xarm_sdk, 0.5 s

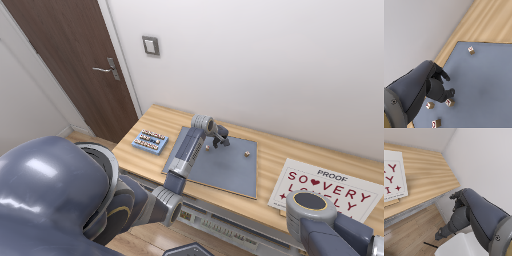R 334 -445 256, 0 0 -100, 68 -73 0, 72, tips 15 -12 123, 15 106 124, 6 44 75, -10 40 66, -22 39 60. L 572 180 73, 0 0 -100, -96 30 1, 12, tips 15 -27 124, 15 -66 126, 6 -43 74, -10 -40 66, -21 -39 60. Base. Head 32 47. Camera 101 42 700, 58 36 -73, 53 -85 0
right.set_servo_cartesian([334.5, -444.7, 256.4, -179.9, 0.1, 43.0])
right.set_gripper_position(637)
right.move_thumb(15.1, -12.3, 123.0)
right.move_index(15.3, 105.5, 123.8)
right.move_middle(6.0, 43.8, 74.6)
right.move_ring(-9.8, 40.4, 66.3)
right.move_little(-21.7, 39.1, 60.1)
left.set_servo_cartesian([572.3, 180.5, 72.6, 179.7, 0.0, -107.2])
left.set_gripper_position(109)
left.move_thumb(14.8, -27.4, 124.1)
left.move_index(15.0, -66.3, 125.6)
left.move_middle(6.4, -43.2, 73.8)
left.move_ring(-9.5, -40.5, 66.0)
left.move_little(-21.3, -39.4, 59.5)
base.move(0.0, 0.0, 0.0)
head.move(32.1, 47.1)

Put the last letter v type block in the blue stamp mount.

right.set_servo_cartesian([334.5, -445.0, 256.2, -179.9, 0.1, 43.0])
right.set_gripper_position(634)
right.move_thumb(14.9, -12.0, 123.1)
right.move_index(15.6, 105.6, 124.2)
right.move_middle(6.0, 43.9, 74.7)
right.move_ring(-9.8, 40.6, 66.5)
right.move_little(-21.3, 39.8, 60.8)
left.set_servo_cartesian([621.8, 58.2, 67.8, 180.0, 0.2, -116.6])
left.set_gripper_position(111)
left.move_thumb(14.9, -26.8, 124.2)
left.move_index(14.6, -65.8, 125.5)
left.move_middle(6.2, -43.5, 73.6)
left.move_ring(-9.6, -40.3, 65.3)
left.move_little(-21.0, -39.3, 58.8)
